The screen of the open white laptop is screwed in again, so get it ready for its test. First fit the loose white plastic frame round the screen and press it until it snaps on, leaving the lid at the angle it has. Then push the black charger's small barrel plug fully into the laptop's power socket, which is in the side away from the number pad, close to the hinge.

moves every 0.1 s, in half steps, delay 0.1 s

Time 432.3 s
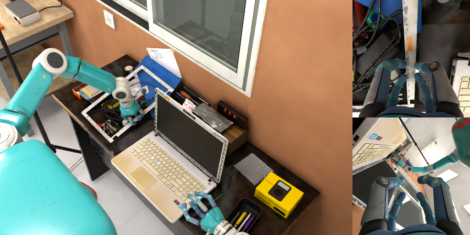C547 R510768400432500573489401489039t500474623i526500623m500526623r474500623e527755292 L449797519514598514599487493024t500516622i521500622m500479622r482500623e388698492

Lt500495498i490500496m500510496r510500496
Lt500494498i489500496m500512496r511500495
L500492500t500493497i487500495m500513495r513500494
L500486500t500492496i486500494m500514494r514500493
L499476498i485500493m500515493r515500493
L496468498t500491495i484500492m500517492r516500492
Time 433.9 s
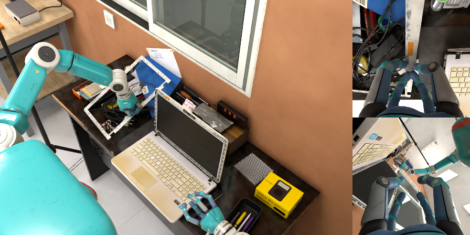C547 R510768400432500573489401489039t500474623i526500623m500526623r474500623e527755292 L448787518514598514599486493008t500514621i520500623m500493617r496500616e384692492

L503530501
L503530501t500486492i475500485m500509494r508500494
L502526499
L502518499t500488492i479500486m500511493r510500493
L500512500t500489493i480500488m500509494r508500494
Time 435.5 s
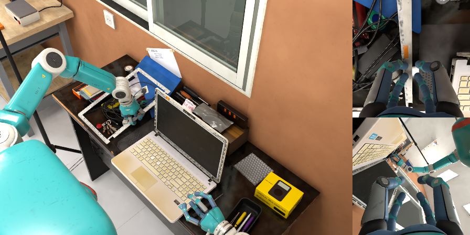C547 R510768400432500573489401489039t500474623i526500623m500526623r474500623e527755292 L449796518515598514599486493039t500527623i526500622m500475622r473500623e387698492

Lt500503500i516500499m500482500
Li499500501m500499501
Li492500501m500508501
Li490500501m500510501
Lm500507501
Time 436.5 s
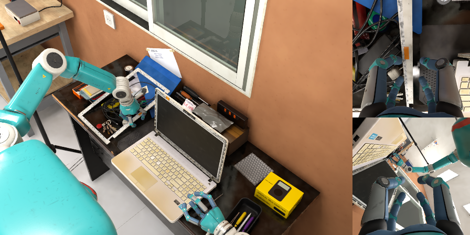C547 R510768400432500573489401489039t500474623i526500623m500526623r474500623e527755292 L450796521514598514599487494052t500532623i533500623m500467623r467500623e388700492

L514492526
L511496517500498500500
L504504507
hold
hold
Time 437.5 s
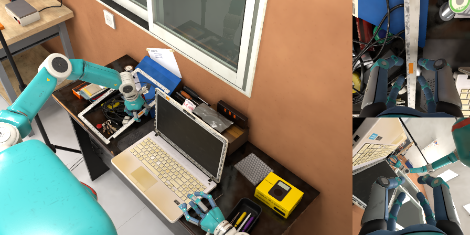C547 R510768400432500573489401489039t500474623i526500623m500526623r474500623e527755292 L453797526514598513599486496043t500528623i529500623m500471623r471500623e391704492

Lt500495500i496500500m500504500r505500500
Lt500495500i496500500m500504500r505500500
Lt500495500i496500500m500505500r505500500
Lt500495500i496500500r505500500
Li496500500m500505500r505500500
Lt500500499i501500500m500499500r505500500
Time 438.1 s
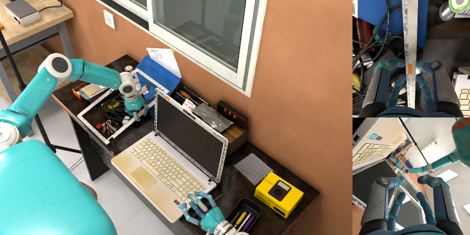C547 R510768400432500573489401489039t500474623i526500623m500526623r474500623e527755292 L453797526514598513599486496031t500521624i524500623m500477624r479500624e391704492

Lt500491496i489500496m500512495r512500495
Lt500476486i469500481m500532480r531500480
Lt500466475i456500463m500545462r542500461
Lt500466472i455500458m500545457r543500456
Li457500460r542500459
Lm500544458
Lt500468474m500544459
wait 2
L499490498
L499482498
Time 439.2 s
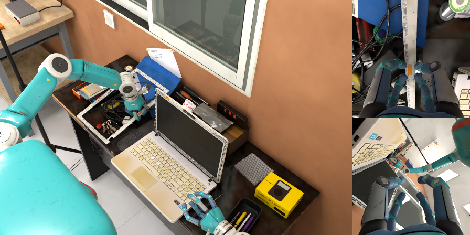C547 R510768400432500573489401489039t500474623i526500623m500526623r474500623e527755292 L453797526514598513599486496023t500517621i521500621m500480622r483500621e391704492

L497474499
L496468498e494478499
L492460498e487472499
L491458496e485470498
L492470498
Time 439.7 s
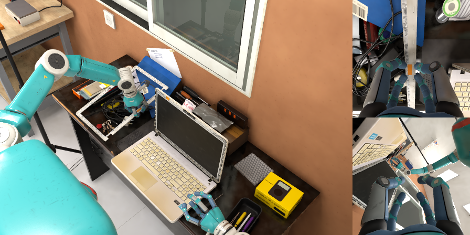C547 R510768400432500573489401489039t500474623i526500623m500526623r474500623e527755292 L453790525514598513599486496023t500516621i521500621m500480622r483500621e389699492

hold
hold
hold
L492476491500494496500
L481454481499488491500
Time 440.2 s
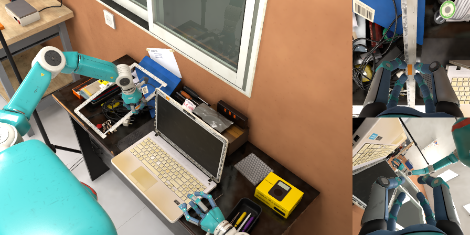C547 R510768400432500573489401489039t500474623i526500623m500526623r474500623e527755292 L452786525514598513599486496023t500516621i521500621m500480622r483500621e388696492

L470432471497484488500
L468420464496480486500
L468414461497476483500m501544458r541499460
L470414460496474482500e418458486
L472418459496474482500
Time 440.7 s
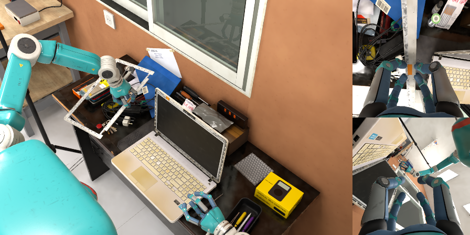C547 R510768400432500573489401489039t500474623i526500623m500526623r474500623e527755292 L444764516527595515594471518023t500516621i521500621m500480622r483500621e367681489

L477422460496474482500
L483426458494474480500
L488430458494474480500
L492436460496474482500
L496442460496474482500
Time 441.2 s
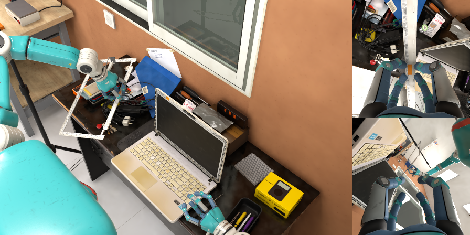C547 R510768400432500573489401489039t500474623i526500623m500526623r474500623e527755292 L440745505540590519579456541023t500516621i521500621m500480622r483500621e350675484

L502448458496474482500
L506452461496474482500
L510456460494474480500i457499460m501544458r541499461
L515462460494474480500i457499460m501544458r541499461
L520468461496474482500i457499460m501544458r541499461e509480492
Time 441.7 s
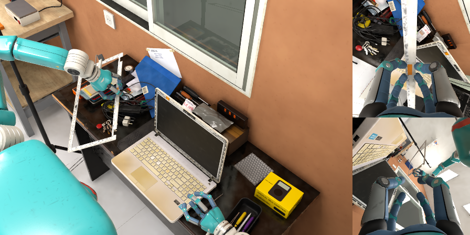C547 R510768400432500573489401489039t500474623i526500623m500526623r474500623e527755292 L443733494550582527557445561023t500516621i521500621m500480622r483500621e345673481

L528472461496474482500i457499460m501544458r541499461e520476494
L532476461494474480500i457499460m501544458r541499461e528478496
L535482462494474480500i457499460m501544458r541499461e538478497
L539488461494472480500t501468475i457499460m501544458r541499461
R498498501 L544492461494472480500i457499460m501544458r541499461
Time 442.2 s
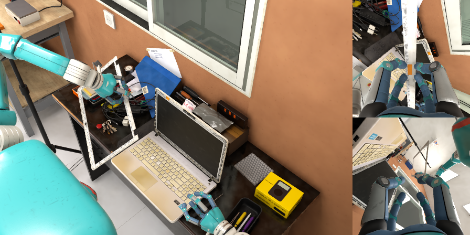C547 R510768400432500573489401489039t500474623i526500623m500526623r474500623e527755292 L451728485556575536533440573023t500517621i521500621m500480622r483500621e351667480

R491498508 L549498462494474480500i457499460m502544458r541499461
R482496516e494514513 L555502463494474480500i457499459m502544457r541499461
R475496525e489524521 L558508464496472482500i457499459m502544457r541499461
R470498531e488530526 L562510463496474482500i457499459m502544457r541499461
R468498532e487532527 L560514467496478482500i457499459m502544457r541499461
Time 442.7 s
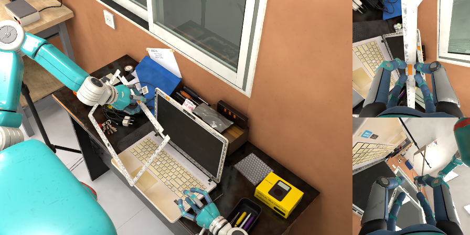C547 R505768405431500573489401489039t500474623i526500623m500526623r474500623e525760296 L468729474558565549499441580023t500517622i521500621m500480622r483500621e378663479

R470496531e485530526 L551514473495480484500i457499459m502544457r541499461
R476496522e488522522 L537510479497484488500i457499459m502544457r541499461
R484498515e491516515 L525506487497490492500i457499459m502544457r541499461
R491498508 L512502493i457499459m502544457r541499461
Lt501468475i457499459m502544457r541499461
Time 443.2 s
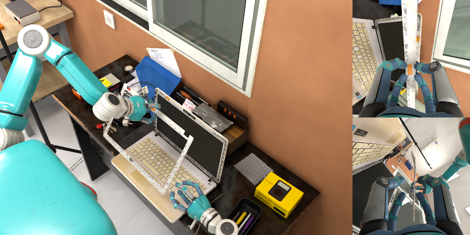C547 R499768411431500573489401489039t500474623i526500623m500526623r474500623e522765301 L477732470558561554484444581023t500517622i521500621m500480622r483500621e392664476

Lt501468475i457499459m502544457r541499461
Lt501468475i457499459m502544457r541499461
Lt501468475i457499459m502544457r541499462
Lt501468475i457499459m502544457r541499462
Lt501468475i457499459m502544457r541499462
Lt501468475i457499459m502544457r541499462
R499498498 Lt501468475i457499459m502544457r541499462
Li457499459m502544457r541499462
Li457499459m502544457r541499462
Li457499459m502544457r541499462
R494492501 Li457499459m502544457r541499462
R483482506499502498500 Li457499459m502544457r541499462
R475480513498502497500 Li457499459m502544457r541499462
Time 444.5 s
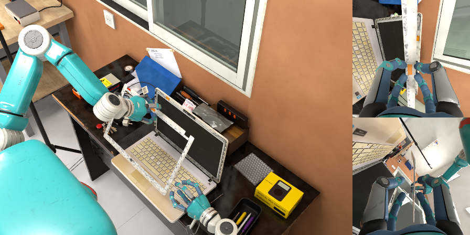C547 R499767411432500573489401489039t500474623i526500623m500526623r474500623e523765301 L477732470558561554484444581023t500517622i521500621m500480622r483500621e392665476

R476488518 Li457499458m502544456r541499462
R482496516 Li457499458m502544456r541499462
R485498514 Lt501469476i457499459m502544457r541499463
R489498509 Lt501469476i457499459m502544457r541499463
Lt501469476i457499459m502544457r541499463
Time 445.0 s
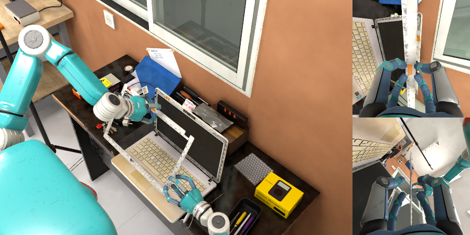C547 R493765416432502573487401490039t500474623i526500623m500526623r474500623e523765305 L477732470558561554484444581023t500517622i520500621m500480622r483500621e392665476

Lt501469476i457499459m502544457r541499463
Lt501469476i457499459m502544457r541499463
Lt501469476i457499459m502544457r541499463
Rt500504500i495500500m500495500r505500500 Lt501469476i457499459m502544457r541499463
Lt501469476i457499459m502544457r541499463
Rt500504500i495500500m500495500r505500500 Lt501469476i457499459m502544457r541498463
Rt500504500i495500500m500495500r505500500 Lt501469476i457499459m502544457r541498463
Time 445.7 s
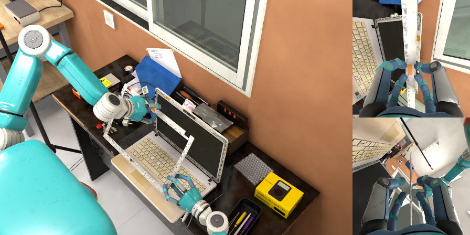C547 R493765416432502573487401490032t500477623i523500623m500522623r477500623e523765305 L477732470558561554484444581023t500517622i520500621m500480622r483500621e392665476

Rt500504500i495500500m500495500r505500500 Lt501469476i457499459m502544457r541498463
Rt500504500i495500500m500495500r505500500 Lt501469476i457499459m502544457r541498463
Rt500504500i495500500m500495500r505500500 Lt501469476i457499459m502544457r541498463
Rt500504500i495500500m500495500r505500500 Lt501469476i457499458m502544456r541498463
Rt500504500i495500500m500494500r505500500 Lt501469476i457499458m502544456r541498463
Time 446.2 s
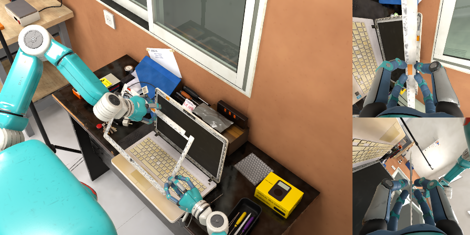C547 R493765416432502573487401490019t500483623i516500623m500516623r484500623e523765305 L477732470558561554484444581023t500517622i520500621m500480622r483500621e392665476

Rt500504501i494500500m500494500r506500500 Lt501469476i457499458m502544456r541498463
Rt500504501i494500500m500494500r506500500 Lt501469476i457499458m502544456r541498463
Rt500505500i494500500m500494500r506500500 Lt501469476i457499458m502544456r541498463
Rt500506499i494500499m500494499 Lt501469476i457499458m502544456r540498463
Rt500506499i498500499m500499499r501500499 Lt501469476i457499458m502544456r540498463
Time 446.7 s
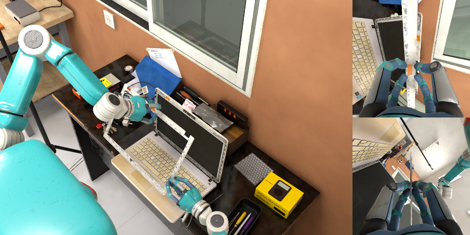C547 R493765416432502573487401490007t500489624i510500624m500509624r490500624e523765305 L477732470558561554484443581023t500517622i520500621m500480622r483500621e392665476

Rt500508495i487500492m500486492r514500492 Lt501469476i457499458m502544456r540498463
Rt500521484i468500474m500467473r533500473 Lt501469476i457499458m502544456r540498463
Rt500531471i458500452m500457451r543500452 Lt501469476i457499458m502544456r540498463
Rt500532469i458500447m500457445r543500447 Lt501469476i457499458m502544456r540498463
Rt500531470 Lt501469476i457499458m502544456r540498463
Rt500530471 Lt501469476i457499458m502544456r540498463
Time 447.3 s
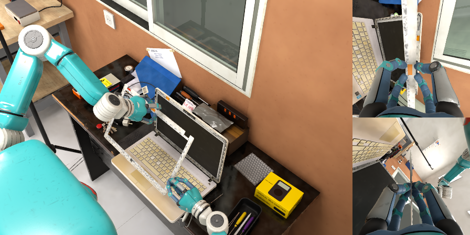C547 R493765416432501573487401490000t500493621i507500623m500507623r493500623e523765305 L477732470558561554484444581023t500517622i520500621m500480622r483500621e393665476

Rm500458446 Lt501469476i457499458m502544456r540498463
Lt501469476i457499458m502544456r540498463
Lt501469476i457499458m502544456r540498464
Lt500482490i473499483m502528482r525499485
Lt500500499i499500500m500501500r501500500
Lt500501500i501500500m500499500r499500500
Lt500502500i502500500m500498500r498500500
Lt500503499i502500499m500498499r498500499
hold
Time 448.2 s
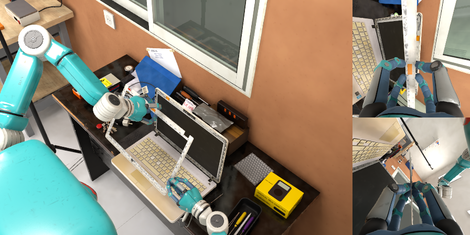C547 R493765416432501573487401490000t500493621i507500623m500507623r493500623e523765305 L477732470558561554484444581030t500520622i524500622m500476623r480500622e392665476

Lt500502500r498500500
Li501500500m500499500
Lr499500500
hold
L498496497
L495494496
L490490492i499500500
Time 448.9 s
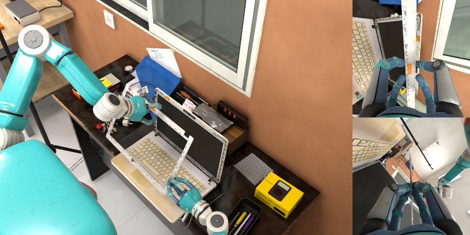C547 R493765416432501574487401490000t500493621i507500623m500507623r493500623e523765304 L477732469558561554484444581035t500522622i526500622m500474622r478500622e392664476

Rt500529472i458501447r542501447 L485484488i498500500m500501500
L481478481i497500500
Rt500529473i459501448m500458445r542501447 L476474477t500502500i499500500r498500500e485478488
L478478481t500503501i501500501m500500501r497500501
L489488490t500503501i502500501m500499501r497500501
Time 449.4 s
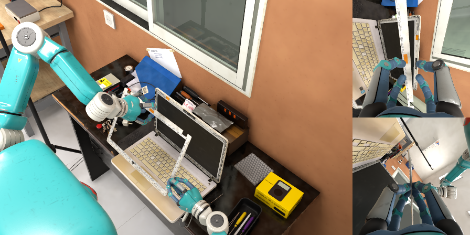C547 R493765416432502573487401490000t500494621i507500622m500507623r493500623e523765305 L472727465558561554484443581036t500524622i524500622m500475622r476500622e389660474

Lt500502501
Lr498500501
Lt500501500m500499500
R497492495494500506500i459501448r542501447 L488492507497500499500t500498499i497500499m500504499r503500499
R491484489485500517500t500529474i459501448r542501447 L474484526488502500500t500492497i489500496m500512496r511500496
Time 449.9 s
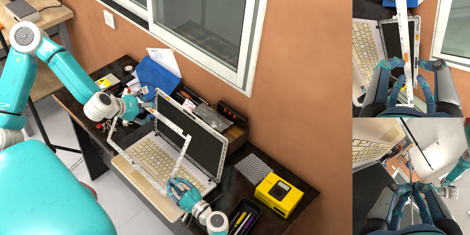C547 R493765415432502573489401492000t500494621i507500622m500507623r493500623e524764304 L471726465558561553484444581038t500526623i525500623m500474623r474500623e387660475

R488480484478500525500i459501448r542501447 L462480541482504502500t500497499i495500498m500505498r506500498
R488478484477498527500i459501448r542501447e515478486 L458480545481504500500t500491497i487500495m500513495r513500495e408512522
R490478485477498527500i459501448r542501447e516474488 L461480543481504500500t500504502i506500503m500494503r494500503
R493476485478500528500i459501448r542501447e511480488 L464482544479506501500m500493503r493500503
R493478485478500528500i458501448r542501446e504492488 L465486546478506502500
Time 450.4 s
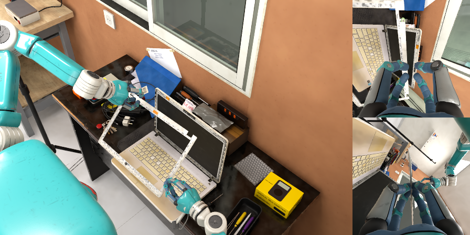C547 R491760412431501573513402514000t500494621i507500622m500507623r493500623e527758300 L461722477560570539488460591029t500522622i521500622m500480622r479500622e363664480

R495478489477498527500i458501448r542501446e499498491 L467490545478504502500
R498478489477498527500i458502448m500458444r542501446e499500494 L473494543479504501500
R499478491477498527500i459502448r542501446e503494493 L476498541479504501500
R500478493477500527500i459502448r542501446e504492495 L476502541479506501500
R503478493477500527500i458502448r542502446e502494496 L481504541479506501500
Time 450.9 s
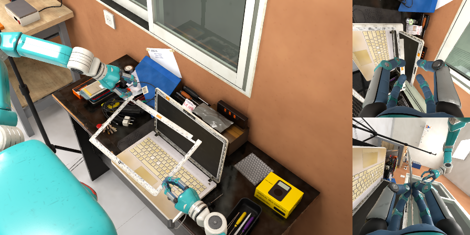C547 R490754409431501572537414536000t500494621i507500622m500507623r493500623e528756298 L454721489560577521492480598036t500525623i525500623m500476623r476500623e349671482

R506480494477498527500t500528475i458502448r542502446e501498497 L484506538479504501500
R508478497478498525500i458502448r542502446e500500500 L487508536479504501500
R507478500478500525500i459502448r542502446e501498502 L489514535479506501500
R507480500477500527500i459502448r542502446e504494502 L494520535479506501500
R513482501477500527500i459502448r542502446e502496503 L498522534478506502500
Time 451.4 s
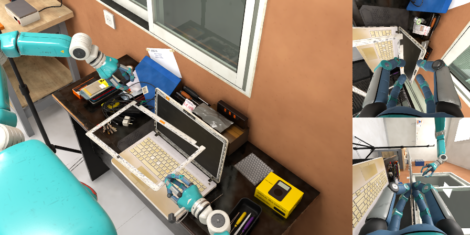C547 R492749409430500572555437554000t500493621i507500622m500507623r493500623e529755298 L451726499560580502497500600036t500525623i525500623m500476623r476500623e347677484

R515482502477498527500i458502448r542502446e501502506 L501526532478506502500
R515482505478498528500i458502448r542502446e501504509 L503528531479504501500
R517484508478500528500i459502448r542502446e499504510 L505532530479504501500
R520484509477500527500i459502448r542502446e499504513 L509534530479504501500
R520486509477498527500t500528476i458502448r542502446e500506514 L513540528479506501500
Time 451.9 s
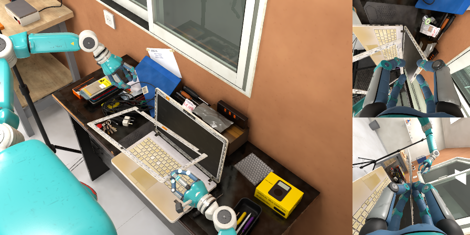C547 R497745410430498572568467565000t500493621i507500622m500507623r493500623e529755301 L452735507558579483501520598036t500525623i525500623m500476623r476500623e354683489

R524488511477500527500i458502448r542502446e501508516 L515542528479506501500
R525488513477500527500i459502448m500457443r542502446e503502517 L519544526479504501500
R526488515477500527500i459502447r542502445e504498518 L521546522479504501500
R528490515477498527500i459502448r542502446e502500522 L523548521481504500500
R531494519477498527500i459502448r542502446e500504526 L523550521481504500500
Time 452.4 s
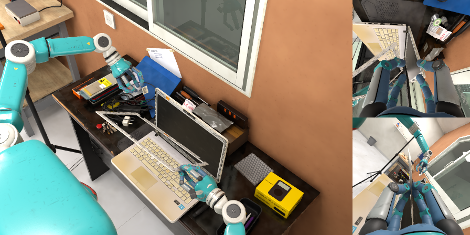C547 R505743414430497572572500570000t500493621i507500622m500507623r493500623e530755306 L458748514556575465506539592036t500525623i525500623m500476623r476500623e368694494

R532494520477500527500i459502448r542502446e499506529 L524550520481504500500
R533496522477500527500i458502447r542502445e501502528 L518538514487502501500
R535496523477500527500i458502447r542502445e503498531 L508516505
R535496523477500527500i459502447r542502445e501500532 L500498500
R537500524477500527500t500527476i459502447r542502445e501500535
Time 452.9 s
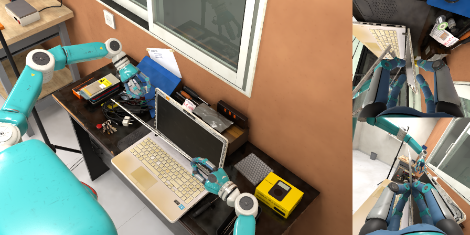C547 R515742421431496572567534566000t500493621i507500622m500507623r493500623e531755314 L462756517555571456507548587036t500525623i525500623m500476623r476500623e378702495

R539502528477500527500i459502447r542502445e503496538 L499496498500500500500
R541504528477498527500i459502447r542502445e501496542
R539504528477500524500i459502447r542502445e499496543
R534504524482500521500i459502447r542502445e498496539
R526504519486500516500t500527477i459502447m500458442r542502445e497498533
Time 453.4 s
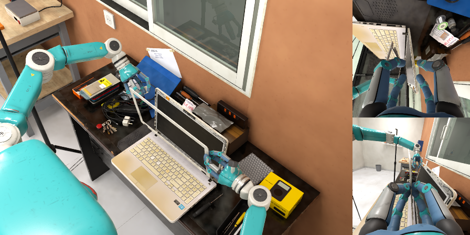C547 R526744428431495572555562556000t500493621i506500622m500507623r493500623e531754325 L462756517555571456507548587036t500525623i525500623m500476623r476500623e377702495

R520502513489500512500i459502447r542502445e495502527
R511498507493500507500i459502447r542502445
Ri459502447r542502445
Ri459502447r542502445
Ri459502447r542502445
R497498499i459502447r542502445
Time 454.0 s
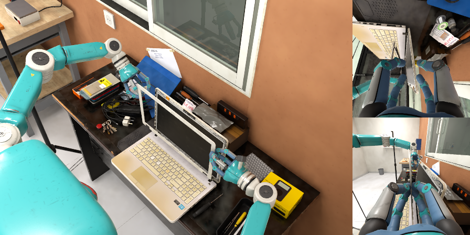C547 R529745431431496573551568552000t500493621i506500622m500507623r493500623e530754328 L462756517555571456507548587036t500525623i525500623m500476623r476500623e377702495

Ri459502447r542502445
Ri459502447r542502445
Rt500527478i459502447r542502445
Ri459502447r542502445
Ri459502447r542502445
R497496499501500502500i459502448r542502445
Ri459502448r542502445
R500498500i459502448r542502445
R510508508496502498500i459502448r542502445
R518518517492504495500i459502448r542502445
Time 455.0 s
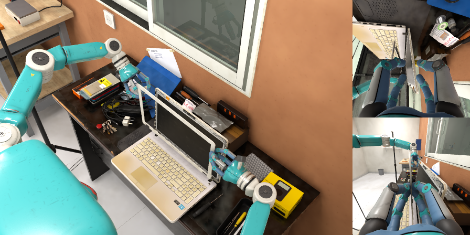C547 R529745431432495573551568552000t500493622i506500622m500507623r493500623e530754329 L462756517555571456507548587036t500525623i525500623m500476623r476500623e377702495

R520520521492506495500i459502448r542502445
R519518519493506497500i459502448r542502445
R514512515494502499500i459502447m500458441r542502445
R509508511t500526478i459502447r542502444
R505502504i459502447r542502444
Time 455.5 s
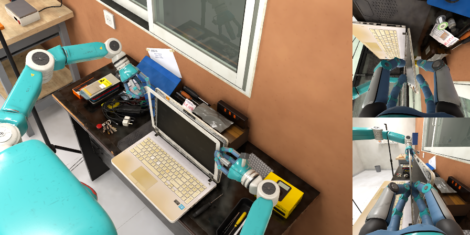C547 R534750436434502575555570546000t500493622i506500622m500507623r493500623e530752334 L462756517555571456507548587036t500525623i525500623m500476623r476500623e377702495

Ri459502447r542502444
Ri459503447r542502444
Ri459503447r542502444
Ri459503448r542502445
Rt500526479i459503448r542502445
Ri459503448r542502445
Ri459503448r542502445
Ri459503448r542502445
R502496499i459503448r542502445
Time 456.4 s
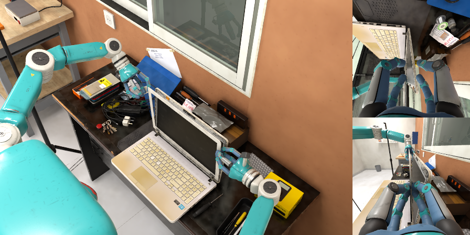C547 R535751436434503575555570546000t500493622i506500622m500507623r493500623e530751335 L462756517555571456507548587036t500525623i525500623m500476623r476500623e377702495

Ri459503448r542502445
R497496499i459503448r542502445
R497500499i459503447r542502444 L502506496t500508500i508500500m500491500r491500500
R499504498i459503447r542502444 L509520492t500512500i512500500m500488500r488500500
R502508499i459503447r542502444 L513530487
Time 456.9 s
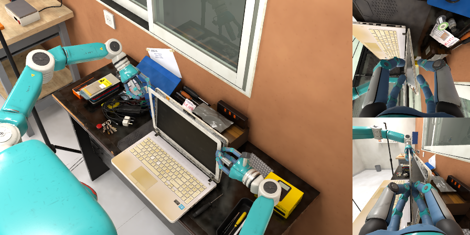C547 R535752437434503575555570546000t500493622i506500622m500507623r493500623e530751336 L463758516555571456507548587048t500531623i530500623m500470623r470500623e378703495

R499510498i459503447r542502444 L515534486
R496510498i459503447r542502444 L514532484
R496514498i459503447m500458440r542502444 L513526483
R499520498i459503447r542502444 L513520483
R497522499i459503447r542503444 L513520483
